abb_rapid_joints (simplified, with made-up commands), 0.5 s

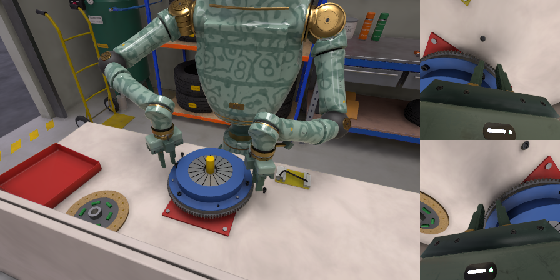R joints 65 41 -88 107 92 -96 45, 401 -176 86, 1 0 -100, -78 62 -1, 26. L joints 30 21 -42 105 88 -141 39, 397 137 85, 0 1 -100, 90 44 0, 26. Torso joints 402. Base. Camera 925 170 642, -75 -27 -60, -33 94 -1
T_ROB_R: MoveAbsJ [64.9,41.2,-88.2,106.9,92.0,-95.7,45.2], v10, fine, tool0;
T_ROB_R: g_MoveTo 26.0;
T_ROB_L: MoveAbsJ [30.1,20.5,-42.2,105.3,88.2,-140.9,38.5], v10, fine, tool0;
T_ROB_L: g_MoveTo 26.0;
Set_torso [401.6];
Set_base [0.0,0.0,0.0];

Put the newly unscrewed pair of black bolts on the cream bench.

T_ROB_R: MoveAbsJ [65.0,37.2,-88.8,106.4,91.9,-97.3,19.6], v60, fine, tool0;
T_ROB_L: MoveAbsJ [32.5,17.6,-45.5,102.7,87.6,-140.4,4.3], v60, fine, tool0;
Set_base [0.1,0.1,0.0];
